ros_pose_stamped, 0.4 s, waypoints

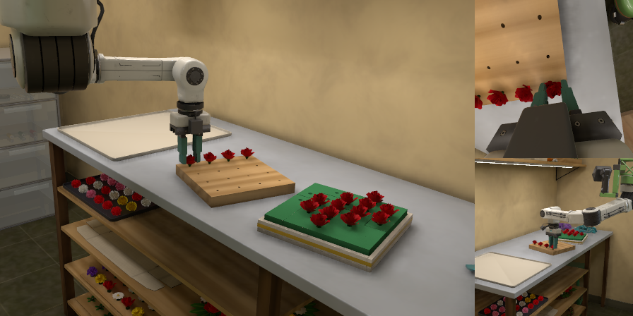R 762 198 53, 0 0 -100, -96 27 0, 29. Base. Camera 9 -755 484, 66 67 -33, 73 -69 4
pose: {position: {x: 0.7624, y: 0.1985, z: 0.0531}, orientation: {x: 0.604, y: -0.797, z: 0.000, w: 0.002}}
gripper: {position: 0.0288}
base: {forward: 0.0000, left: 0.0000, turn_left: 0.000}

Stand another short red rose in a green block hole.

pose: {position: {x: 0.7621, y: 0.1980, z: 0.0708}, orientation: {x: 0.604, y: -0.797, z: 0.000, w: 0.002}}
gripper: {position: 0.0277}
